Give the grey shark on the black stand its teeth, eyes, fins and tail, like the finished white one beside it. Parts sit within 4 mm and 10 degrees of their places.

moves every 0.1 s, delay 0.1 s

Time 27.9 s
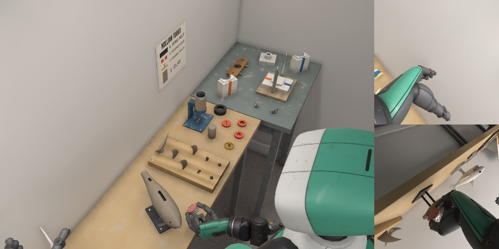C544 R501741397444500583422532447019t515523624i517570625m506545563r490543556l478542551e622740403 L422656333493490599596474504096t515512623i521394624m504394625r487393622l472396602e479734295

R502503463512497518500e506509476
R499503464511497518500e499507481
R496503466510497518500e490506486
R493503468509498519500t503520495i501480494e482506490
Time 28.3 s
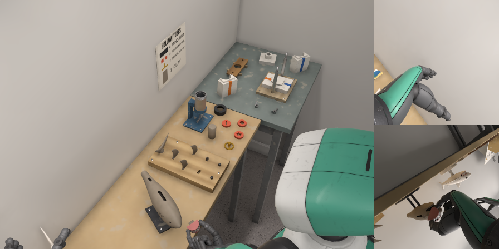C544 R501742382444474579417520447019t515523624i517570625m506545563r490543556l478542551e623743394 L422655333493490599596474504096t515512623i521394624m504394625r487393622l472396602e479734295

R489502476508498519500
R484501487507498518500
R482500499506498515500
R484500509504499511500
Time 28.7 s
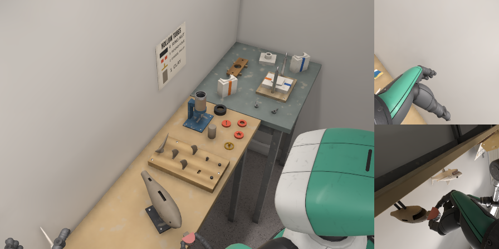C544 R495742375451454574416505446019t516523624i515570625m506545563r490543556l478542551e612744393 L422656333493490599596474504096t515512623i521394624m504394625r487393622l472396602e479734295

R489500511503499506500
R495500507
hold
R500499500
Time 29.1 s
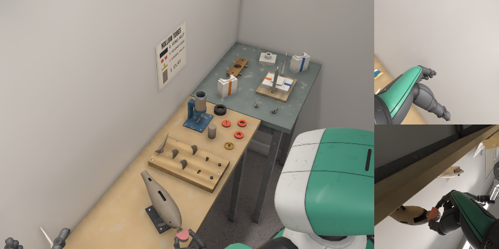C544 R492742378453449572416501446019t516523624i515570625m506545563r490543556l478542551e608744395 L422656334493490599596474504096t515512623i521394624m504394625r487393622l472396602e479734295

hold
hold
hold
R500500501500501500500
R499500502500502499500
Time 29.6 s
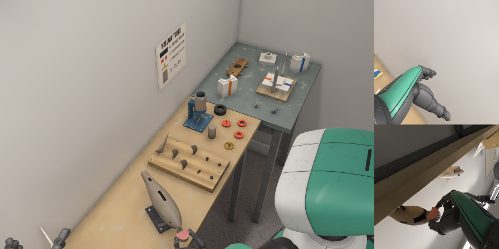C544 R492742378452450572416502446019t516523624i515570625m506545563r490543556l478542551e608744395 L422656333493490599596474504096t515512623i521394624m504394625r487393622l472396602e479734295

R498500502501502497500
R498500502501502497500
R498500503501501498500t501521494i503480494
R497500505
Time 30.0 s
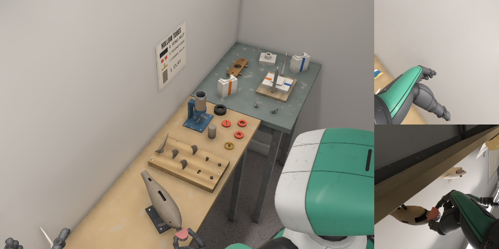C544 R492742379453450573415505448019t516523624i515570625m506545563r490543556l478542551e608744394 L422656333493490599596474504096t515512623i521394624m504394625r487393622l472396602e479734295

R497499506
R497499506
R497499505
R497499505
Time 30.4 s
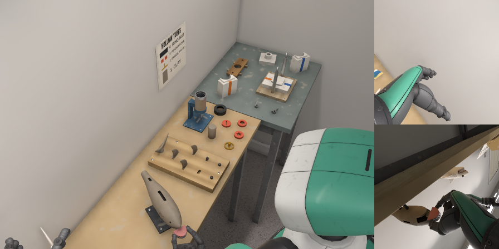C544 R490742381453450573415505448019t516523624i515570625m506545563r490543556l478542551e607744395 L422656333493490599596474504096t515512623i521394624m504394625r487393622l472396602e479734295

R497497504
R497498504
R498499504
R497499505
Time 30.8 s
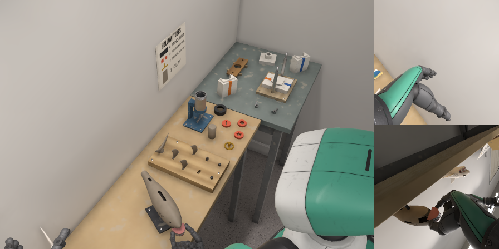C544 R489741383453450573415505448019t516523624i516570625m506545563r490543556l478542551e607743396 L422656333493490599596474504096t515512623i521394624m504394625r487393622l472396602e479734295

R497500506t500520495
R497500506
R497500506
R497500506
